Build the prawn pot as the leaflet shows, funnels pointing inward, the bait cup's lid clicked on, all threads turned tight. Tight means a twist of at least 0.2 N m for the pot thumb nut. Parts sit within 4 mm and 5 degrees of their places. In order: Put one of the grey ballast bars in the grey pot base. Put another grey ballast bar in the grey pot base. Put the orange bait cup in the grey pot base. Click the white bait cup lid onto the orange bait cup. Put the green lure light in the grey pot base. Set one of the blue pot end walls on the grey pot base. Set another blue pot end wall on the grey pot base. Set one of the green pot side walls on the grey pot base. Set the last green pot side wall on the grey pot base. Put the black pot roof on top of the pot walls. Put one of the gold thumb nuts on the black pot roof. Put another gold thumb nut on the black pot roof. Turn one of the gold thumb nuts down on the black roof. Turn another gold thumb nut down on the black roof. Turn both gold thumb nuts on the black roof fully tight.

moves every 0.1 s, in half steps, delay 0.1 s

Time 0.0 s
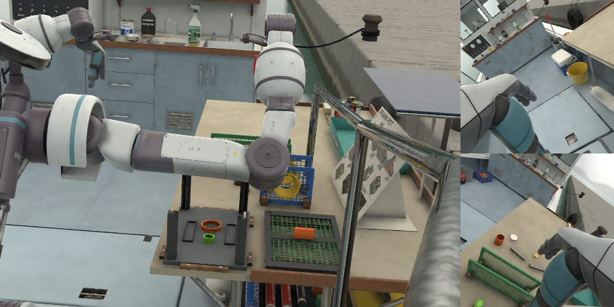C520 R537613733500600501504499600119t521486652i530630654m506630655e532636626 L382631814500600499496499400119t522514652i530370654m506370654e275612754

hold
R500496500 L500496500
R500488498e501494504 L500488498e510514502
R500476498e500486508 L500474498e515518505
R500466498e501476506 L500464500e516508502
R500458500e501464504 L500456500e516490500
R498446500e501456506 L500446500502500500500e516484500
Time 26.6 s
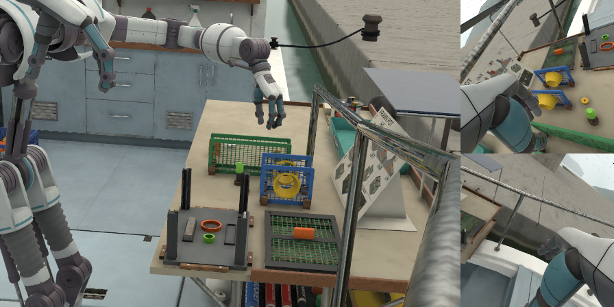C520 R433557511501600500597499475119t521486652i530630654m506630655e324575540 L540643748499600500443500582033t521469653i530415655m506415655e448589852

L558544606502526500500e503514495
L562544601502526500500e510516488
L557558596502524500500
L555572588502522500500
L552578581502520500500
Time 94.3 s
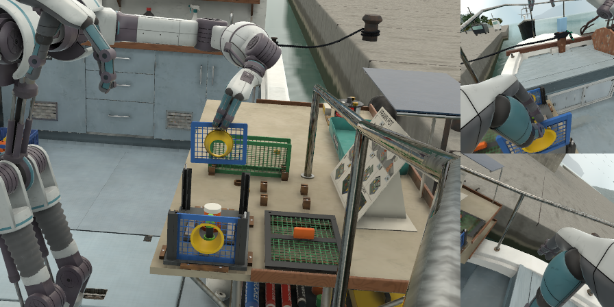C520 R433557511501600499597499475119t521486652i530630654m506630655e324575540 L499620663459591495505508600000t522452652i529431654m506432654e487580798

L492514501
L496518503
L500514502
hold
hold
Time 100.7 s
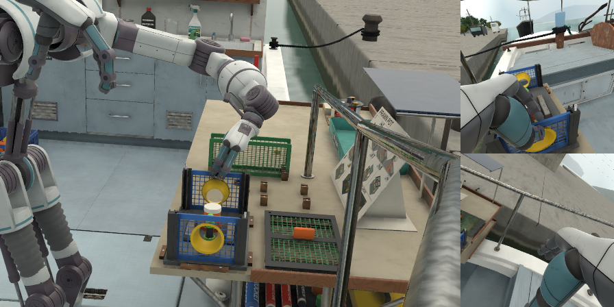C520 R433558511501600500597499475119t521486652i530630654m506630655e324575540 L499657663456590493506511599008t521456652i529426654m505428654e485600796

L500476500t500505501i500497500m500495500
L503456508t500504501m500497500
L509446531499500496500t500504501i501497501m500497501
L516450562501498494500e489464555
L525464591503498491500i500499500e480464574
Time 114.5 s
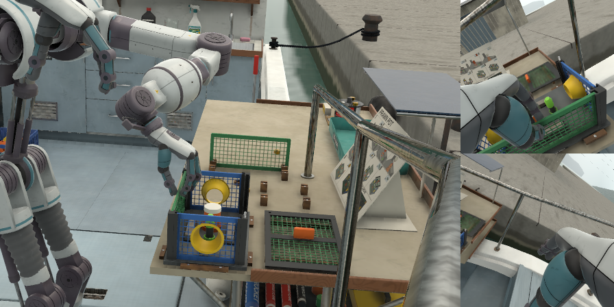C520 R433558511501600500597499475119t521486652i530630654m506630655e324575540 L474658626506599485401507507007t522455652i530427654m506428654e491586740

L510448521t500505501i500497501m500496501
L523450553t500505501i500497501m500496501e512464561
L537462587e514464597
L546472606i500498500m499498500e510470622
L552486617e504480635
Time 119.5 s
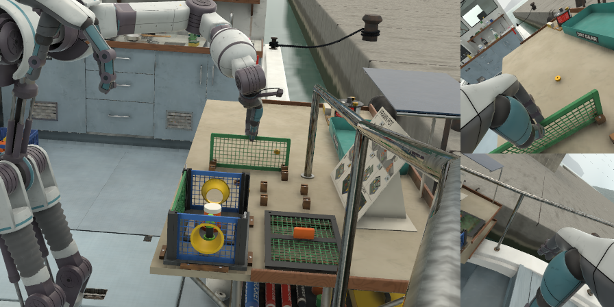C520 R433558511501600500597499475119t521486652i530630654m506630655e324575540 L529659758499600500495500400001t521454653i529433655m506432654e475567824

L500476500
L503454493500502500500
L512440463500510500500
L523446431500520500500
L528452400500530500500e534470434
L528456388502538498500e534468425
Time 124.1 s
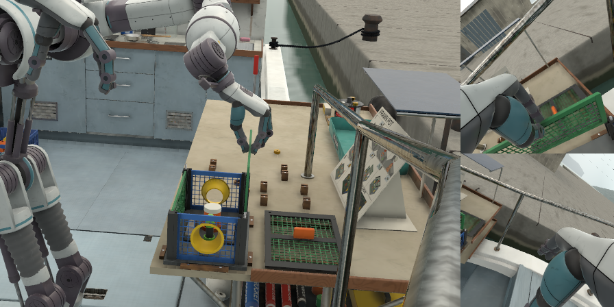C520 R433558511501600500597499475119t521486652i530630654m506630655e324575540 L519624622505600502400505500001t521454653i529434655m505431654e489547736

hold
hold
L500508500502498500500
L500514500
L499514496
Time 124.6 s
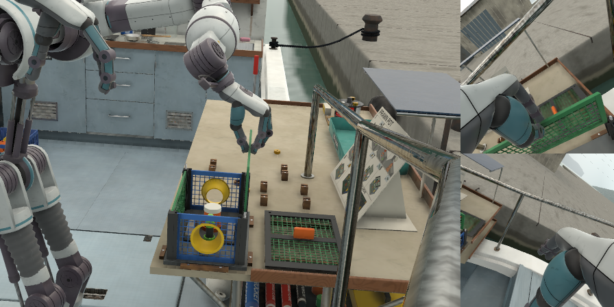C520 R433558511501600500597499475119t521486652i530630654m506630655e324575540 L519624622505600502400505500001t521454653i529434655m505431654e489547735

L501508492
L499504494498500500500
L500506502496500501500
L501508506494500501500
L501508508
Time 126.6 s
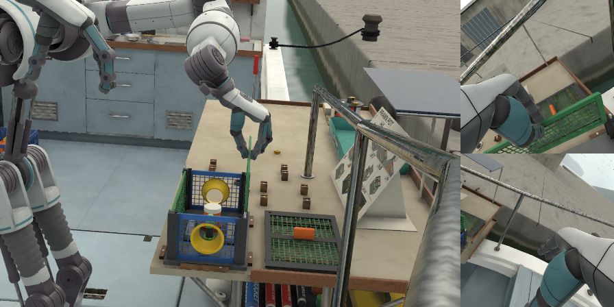C520 R433557511501600500597499475119t521486652i530630654m506630655e324575540 L520628623505600500400505499001t521454653i529434655m505431654e489549736

L500570500e503534491
L502580500e502540489
L500580500e503544491
L500572500498500498500e503540491
L500558500e501534494
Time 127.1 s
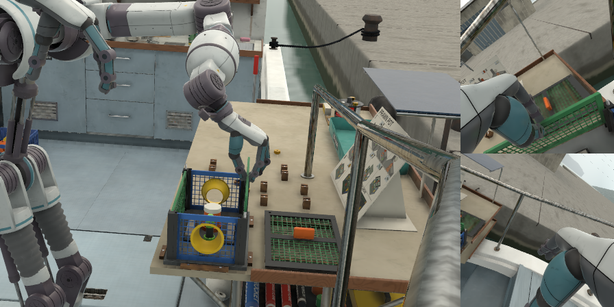C520 R433558511501600499597499475119t521486652i530630654m506630655e324575540 L519646623504600500400504499001t521454653i529434655m505431654e490558734

L500544500e501526494
L498534500500500500500
L498526500
L500518500
hold
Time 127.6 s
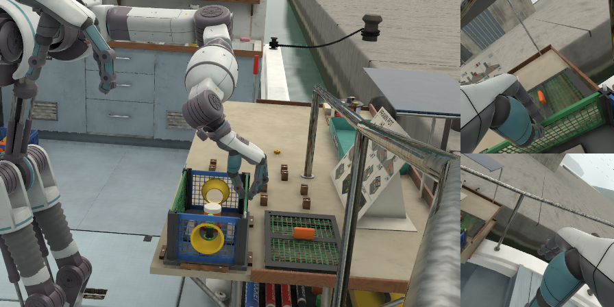C520 R433558511501600499597499475119t521486652i530630654m506630655e324575540 L519657623505600500400505499001t521454653i529434655m505431654e491565733

hold
hold
hold
L500502500
Le503514504
Le504542512
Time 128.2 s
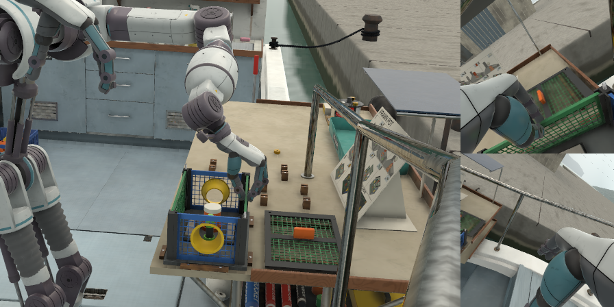C520 R433558511501600500597499475119t521486652i530630654m506630655e324575540 L519658623505600499400505499001t521454653i529434654m505431654e490566733

Le505566519
Lt504481493i500517493m501505498e503576520
Le501578518
Le496576515
Le494576513
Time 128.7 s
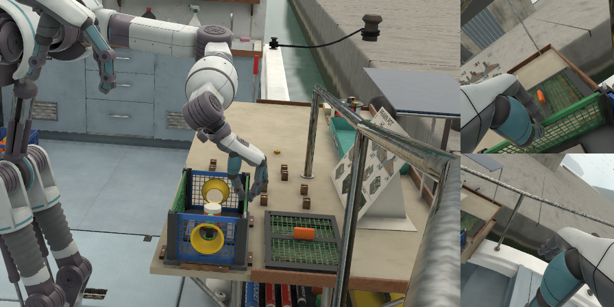C520 R433558511501600500597499475119t521486652i530630654m506630655e324575540 L519657623505600500400505499001t521454653i530434655m506431654e491580737

Le489576510
Le487578508
Le487572506
hold
Le496524501
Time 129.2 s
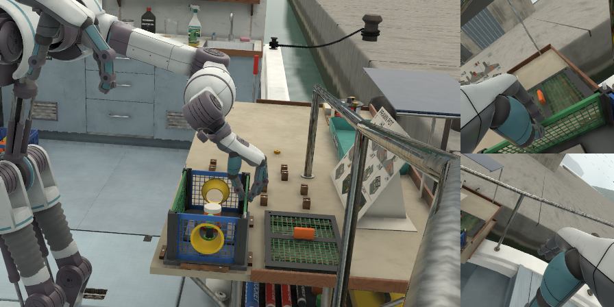C520 R433558511501600500597499475119t521486652i530630654m506630655e324575540 L519658623505600499400505499001t521454653i530434655m506431654e489598739

hold
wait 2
L500504500t502488496i499511496m500503499
Lt501497499i500503499m500501500
Lt500501500i500499500m500499500
hold
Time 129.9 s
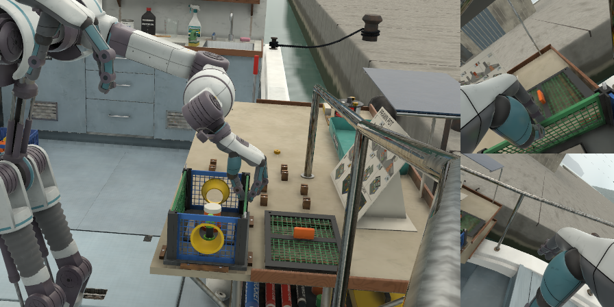C520 R433558511501600499597499475119t521486652i530630654m506630655e324575540 L519657623505600499400505499002t521455653i530434655m506431655e488601740

Li500499500m500499500
Lt500501500i500499500m500499500
Lt500504500i500496500m500496500
Lt500505500i500496500m500495500
Lt500503500m500496500
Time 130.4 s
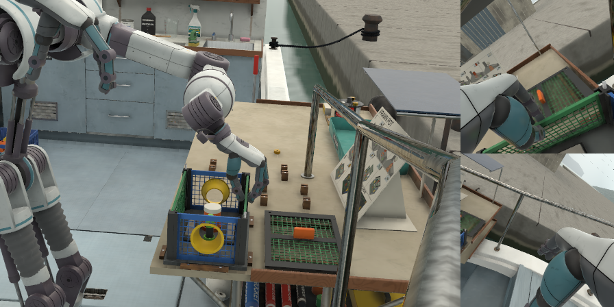C520 R433558511501600500597499475119t521486652i530630654m506630655e324575540 L519658623505600499400505499006t521457653i530431655m506429655e488601740

Lt500501500i500496500
L500492500i500496500m500499500
L500472500t500501500i499495500m500498500
L506450499502506498500
L526442498501526494500t500505500i500495500m500495500
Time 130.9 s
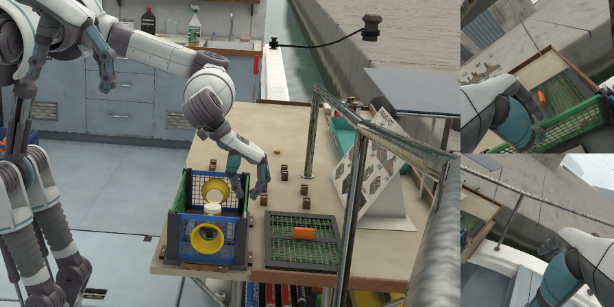C520 R433558511501600500597499475119t521486652i530630654m506630655e324575540 L519655623505600499400505499016t521460653i530424655m506424655e489601740

L546454498502548489500t500506500i500494500m500494500e516456548
L563484502506564485500e515464564
L567510501507572483500e511478567
L563530502509576482500e507492564
L559534498509576482500e505492554
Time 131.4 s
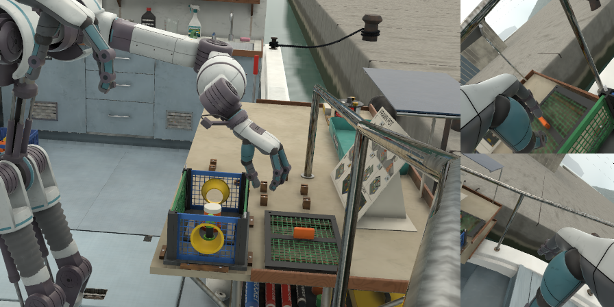C520 R433558511501600500597499475119t521486652i530630654m506630655e324575540 L532649622516599500412515545028t521466653i530418655m506418655e491592750

L555534499512576484500e505486542
L551536500515576483500e504480526
L551540500518574485500e503472508
L551540500518570485500e504454487
L551536500516560487500e504454473
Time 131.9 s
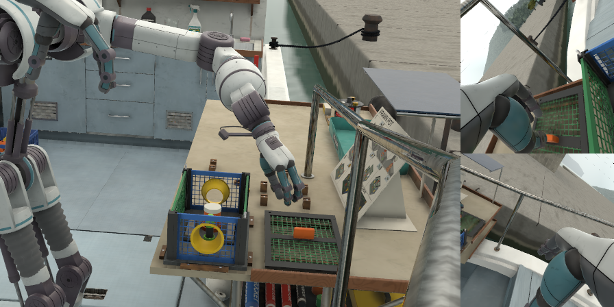C520 R433557511501600499597499475119t521486652i530630654m506630655e324575540 L546658622530596499459514590028t521466653i530417655m506418655e493587757

L547532500516550489500
L542530499515544491500
L542526499515538491500
L538528500513532492500
L526516500507520495500
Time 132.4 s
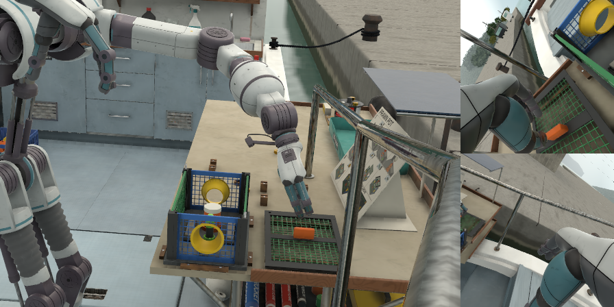C520 R433558511501600499597499475119t521486652i530630654m506630655e324575540 L557665622537593498499503600028t521466653i530417655m506418655e493583749

L510508500504510497500
hold
L498500500
hold
hold
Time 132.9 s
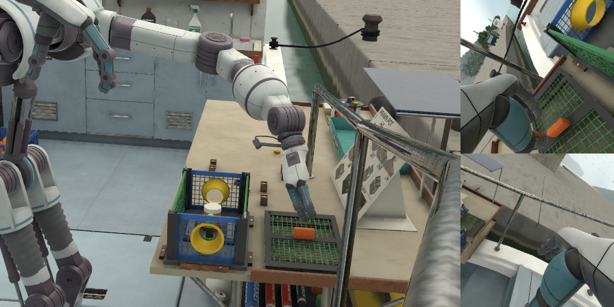C520 R433557511501600499597499475119t521486652i530630654m506630655e324575540 L559667622539592498506500600028t521466653i530417655m506418655e492587746

hold
L500502500
hold
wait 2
L496522499
L494544499e497520492
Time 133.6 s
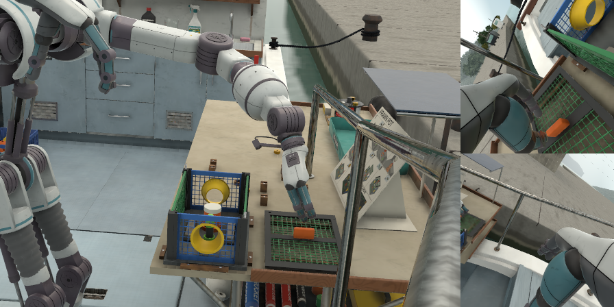C520 R433558511501600500597499475119t521486652i530630654m506630655e324575540 L559667622539592498506500600028t521466653i530417655m506418655e492587746

L494556499500500502500e494526491
L500544500t500498501i500503500m500502500
L502538500t500495501i500506500m500505500
L500538500t500495500i500506500m500505500
L498524498t500494500i500507500m500505500
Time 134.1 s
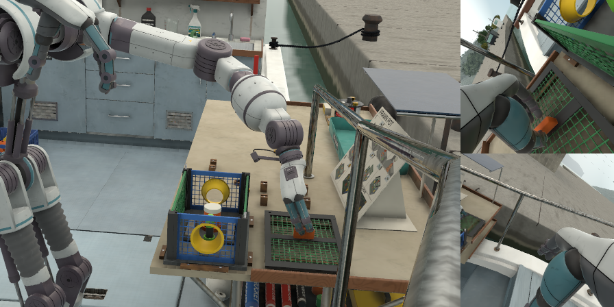C520 R433558511501600499597499475119t521486652i530630654m506630655e324575540 L559678622538592498505500600025t521465654i530420655m506420655e491593744

L500508500t500494500i500507500m500505500
Lt500495500m500505500
Lt500499500i500505500m500505500
Li500502499m500506500
Lt501493498i500506498m500501499
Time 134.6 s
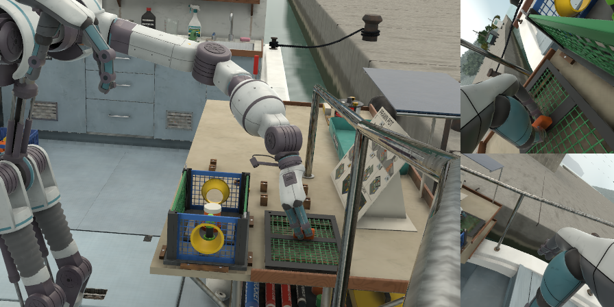C520 R433557511501600499597499475119t521486652i530630654m506630655e324575540 L558681622538592498506500600011t521459654i530427656m506427655e490595743

Lt502482495i500510496m500502498
Lt503474491i499515494m500504496
Lt503474491i499516494m501507497
Li499517494
hold
Lm500507497
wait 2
L500476498
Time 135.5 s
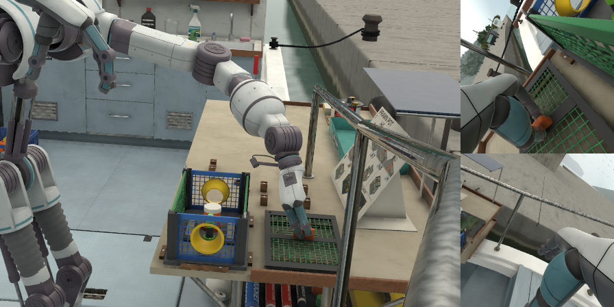C520 R433558511501600500597499475119t521486652i530630654m506630655e324575540 L558681622538592498505500600008t521457653i529429655m506428654e490595744

L497448496
L491412493e511440514
L480394491e511426514
L474382488e511422514
L470382489e509426515
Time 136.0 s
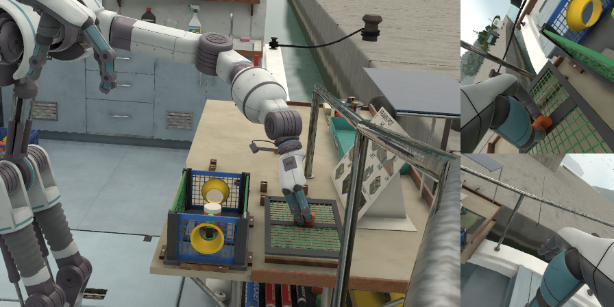C520 R433557511501600500597499475119t521486652i530630654m506630655e324575540 L557667620538592498505500600008t521457653i529429655m506428654e492585746

L461390494e506426523
L448398505e506426534
L424428517e504434546
L399462525e501448553
L383486526e500460549
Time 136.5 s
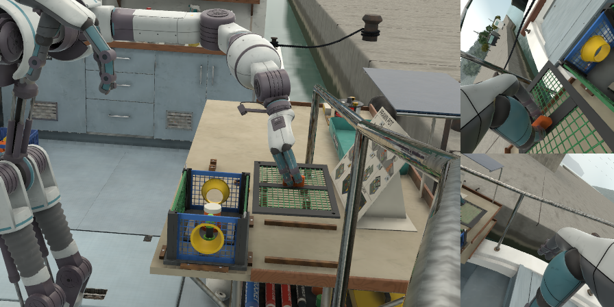C520 R433558510501600500597499475119t521486652i530630654m506630655e324575540 L545641620539592498505500600008t521457653i529429655m506428654e493567753

L379492518e498468539
L378502512e498480527
L380502508e499488518
L381500506e500494510
L385504505e500502502
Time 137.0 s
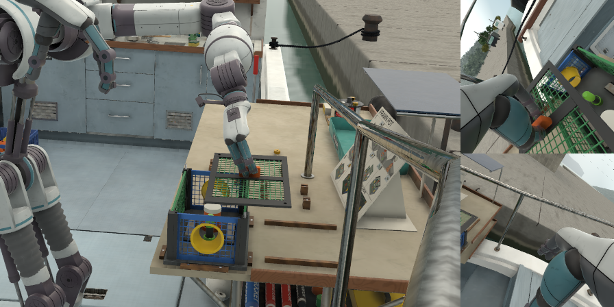C520 R433557511501600500597499475119t521486652i530630654m506630655e324575540 L516639624539592498505500600008t521457653i529429655m506428654e493560763

L407502501e499504496
L433502499e499502494
L465504500
hold
hold
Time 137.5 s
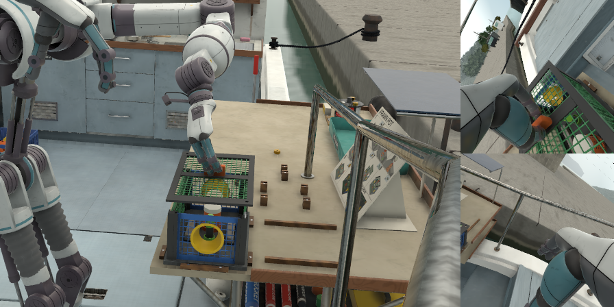C520 R433557511501600500597499475119t521486652i530630654m506630655e324574540 L495640625539592498505500600008t521457653i529429655m506428654e493561762

hold
hold
L498502500498498502500
L498506500494498503500
L500518500
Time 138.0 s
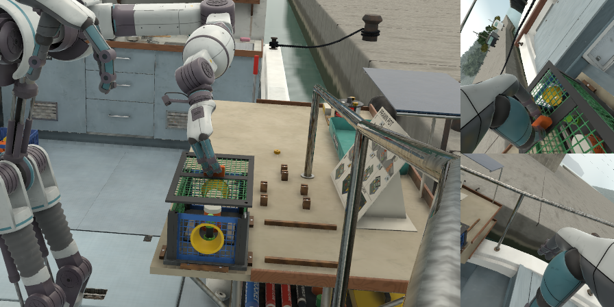C520 R433557511501600500597499475119t521486652i530630654m506630655e324575540 L495640625538593498505500600008t521457653i529429655m506428654e493561763

L500526502
L500520500
hold
L500498500
hold
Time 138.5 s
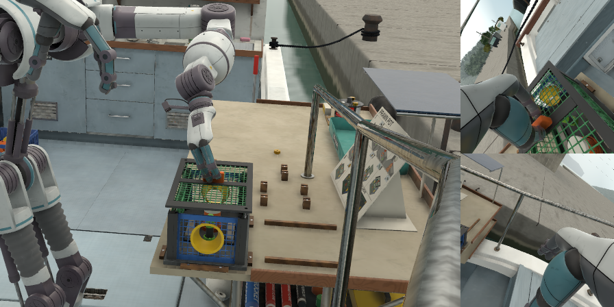C520 R433558511501600500597499475119t521486652i530630654m506630655e324575540 L495644625537593496505502600008t521457653i529429655m506428654e493565763

hold
hold
hold
L500500500
L500502500
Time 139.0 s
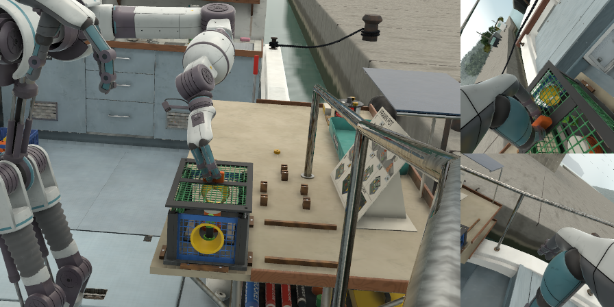C520 R433558511501600500597499475119t521486652i530630654m506630655e324575540 L495644625537593496505502600008t521457653i529429655m506428654e493565764

L500504500
L500508500
L500510500
L500512500
L500510500
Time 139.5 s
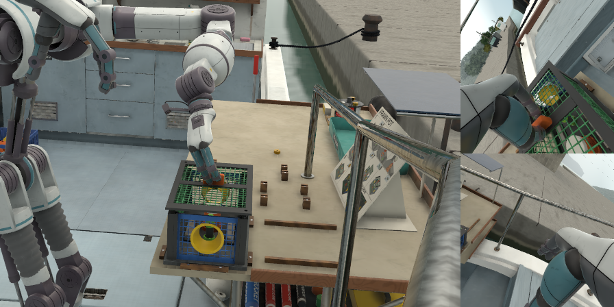C520 R433558511501600500597499475119t521486652i530630654m506630655e324575540 L495646625537593496505502600008t521457653i529429655m506428654e493566763

L498510500
L498510500
L498510500
L500510500
L500510500
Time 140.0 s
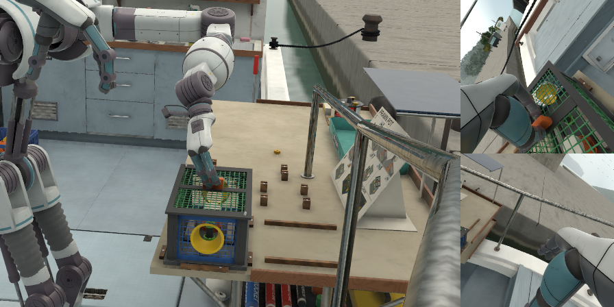C520 R433558511501600500597499475119t521486652i530630654m506630655e324575540 L495649625537593496505502600008t521457653i529429655m506428654e494569763

hold
L500498500
hold
hold
L500500500
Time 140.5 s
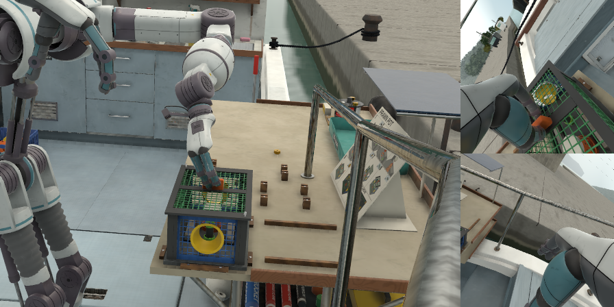C520 R433558511501600500597499475119t521486652i530630654m506630655e324575540 L495650625537593496505502600008t521457653i529429655m506428654e494569763

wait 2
Lt502484495i500511496m500504498
Lt500496499i500503499m500501500
Lt500501500i500499500m500499500
hold
Lt500501500i500499500m500499500
Lm500499500
Lt500503500i500496500m500496500
Lt500504499i500493499m500495499
Lt501503499i500495499m500497500
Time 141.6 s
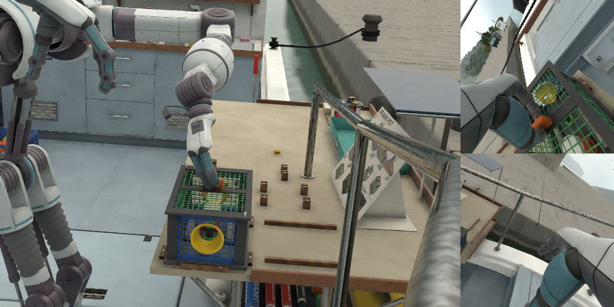C520 R433558511501600500597499475119t521486652i530630654m506630655e324575540 L495650625537593496505502600014t521460654i530426655m506425655e494569763

Lt501501499
L500494500t501501500i500499500m500498500
L500470500t500502500i500497500m500497500
L502448510500500502500t500503501m500496500
L510436535499498504500t500504500i500496500m500496500
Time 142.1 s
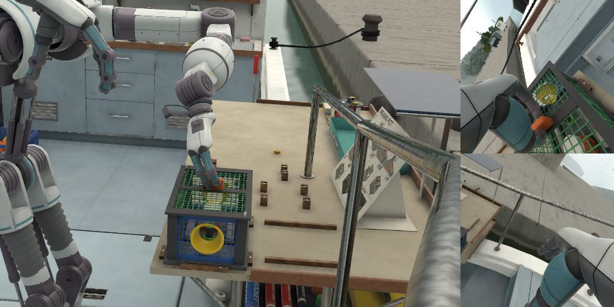C520 R433558511501600500597499475119t521486652i530630654m506630655e324575540 L495648625537593496505502600022t521463653i530421655m506421654e494568763

L519446568499494506500m500497500e492462574
L527466599497492509500e487474604
L534484618498488511500t500501500e481486619
L537506626496486515500e476502626
L537514624499486516500
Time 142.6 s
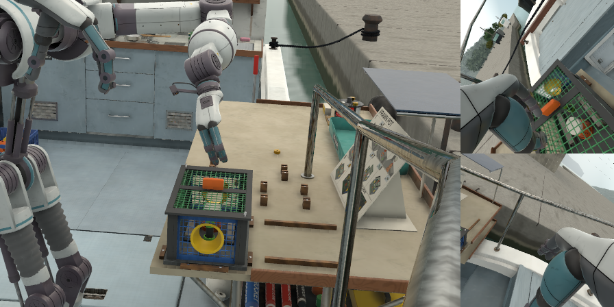C520 R433558511501600500597499475119t521486652i530630654m506630655e324575540 L500637643532595496499504600030t521467653i530417655m506416654e491561783

L538526621499486516500
L540536617499484516500e463518606
L539550613499482518500e463522593
L540560607501484518500e464524579
L541572601501484518500e466532566
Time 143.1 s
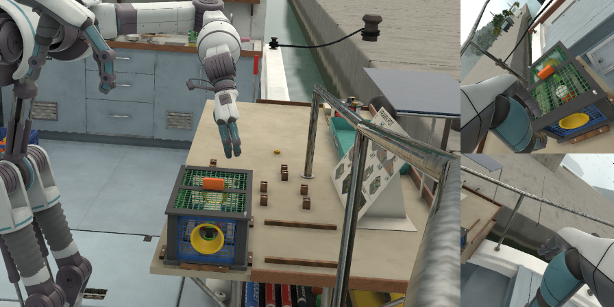C520 R433558511501600500597499475119t521486652i530630654m506630655e324575540 L508643670521598497487506599031t521468653i530417655m506416654e482565811

L542582592501484516500e471534556
L542590584501486516500e475536543
L541596578500486514500e479538532
L543592574500488512500e482536525
L536592571502490510500
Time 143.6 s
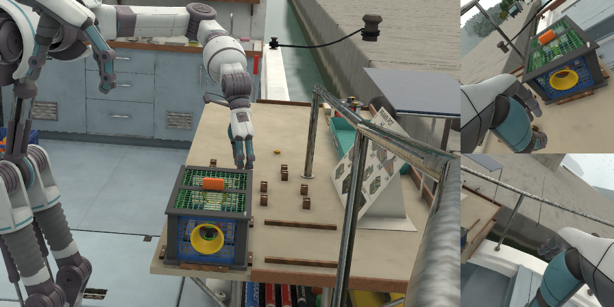C520 R433558511501600500597499475119t521486652i530630654m506630655e324575540 L517662694506600499474503596031t521468653i530417655m506416654e475573824

L528574556501494508500
L520548535501496504500
L509524517
hold
hold
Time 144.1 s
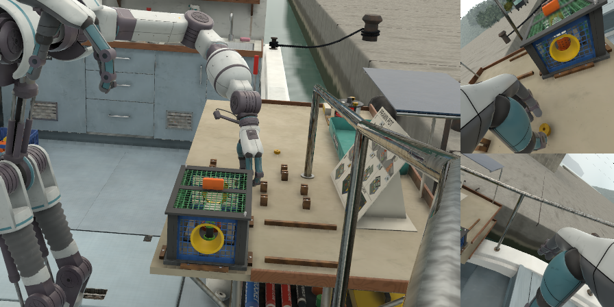C520 R433557511501600499597499475119t521486652i530630654m506630655e324574540 L524681708499600499467501594031t521468653i530417655m506416654e472581828

hold
hold
hold
L500514498
L497526496502498500500t500499500i500502500m500502500
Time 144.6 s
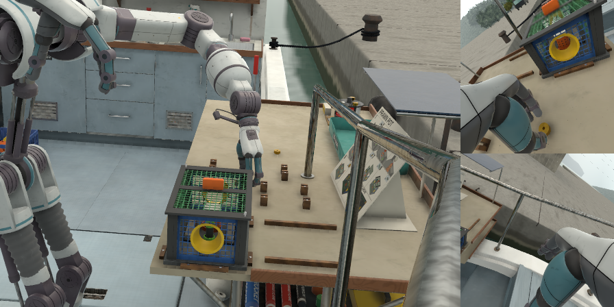C520 R433558511501600500597499475119t521486652i530630654m506630655e324574540 L524681708499600499467501594031t521468653i530417655m506416654e472581828

L498536498t500495500i500505500m500505500
L500530498
L500520500i500505500m500505500
Lt500497500i500504500m500504500
Lt500501500i500501500m501500500
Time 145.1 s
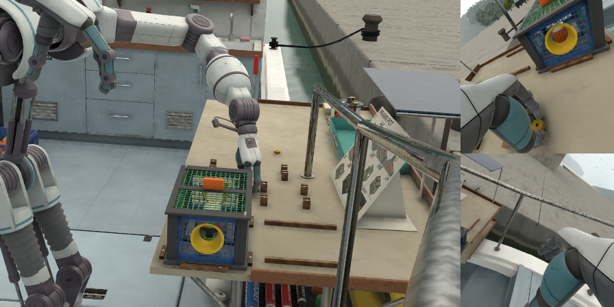C520 R433558511501600500597499475119t521486652i530630654m506630655e324574540 L524687707499600500466500594021t521463653i530422655m506422654e473584826

Lt501495499i500503499m500500499
Lt501492498i500504498m500501499
hold
Lt501492498i500506498m500502499
Lt501492498i500507498
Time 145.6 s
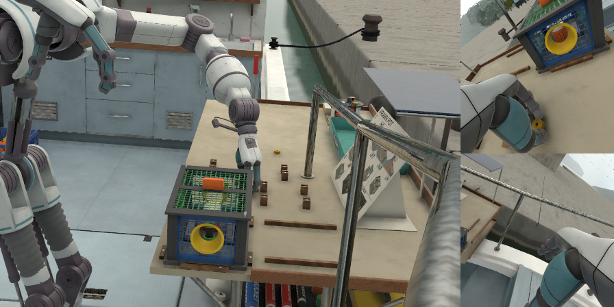C520 R433558511501600500597499475119t521486652i530630654m506630655e324574540 L523687707499600500466500594018t521461653i530422654m506423654e473584826

Lt501490497i500508498m500503499
Li499509498
hold
hold
Lt502490498
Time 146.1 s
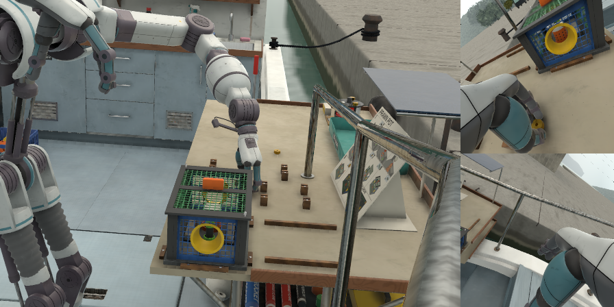C520 R433558511501600500597499475119t521486652i530630654m506630655e324574540 L523687707499600500466500594017t521461652i530423655m506424653e473584826

hold
hold
L506480489e507486493
L516460473e515478481
L531440442t502488496i500509497e528474459
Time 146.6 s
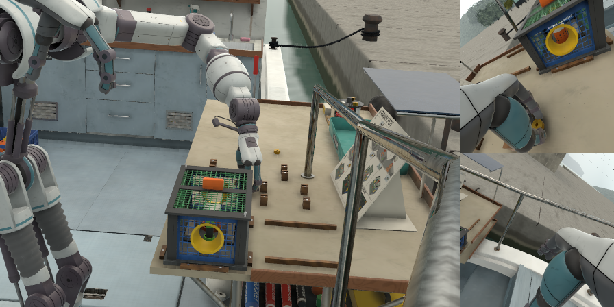C520 R433558511501600499597499475119t521486652i530630654m506630655e324575540 L524685706499600500466500594017t521461653i529423655m506424653e473583825

L541440418t501489497i500508497e538478437
L544436399e545478419
L541438394500498500500e543478416
L533440393500494500500e540476412
L526440390500490500500t502489497i500509497e536472411
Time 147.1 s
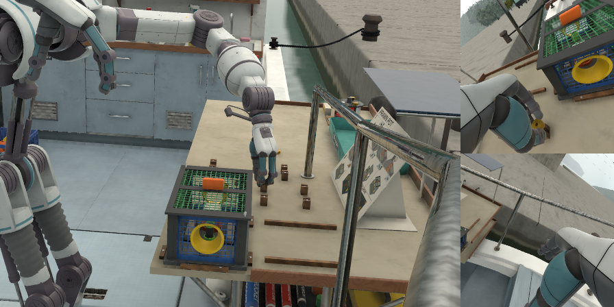C520 R433558511501600499597499475119t521486652i530630654m506630655e324574540 L533672687499600500466499594017t521461652i530423654m506424653e482577810

L518444390500488498500e531472408
L509446385500488498500e529470406
L503448384500488498500t502487496i499510497m500503499e525470405
L495454383500486498500t502485496i499511497m501504499e520472403
L488454382500484498500t502484496e516472402
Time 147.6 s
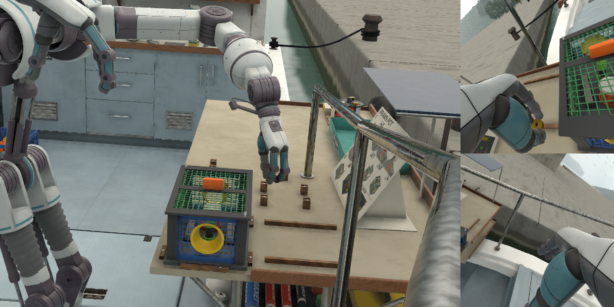C520 R433558511501600499597499475119t521486652i530630654m506630655e324574540 L537657656498600500456499590016t521461652i530423654m505424653e491570787

L480454382498484498500i500512496m501505498e511472399
L472462383500486498500m500505498e507476397
L468462382500486498500e503476396
L462466383500484498500e499480395
L460472383498484498500e492484394
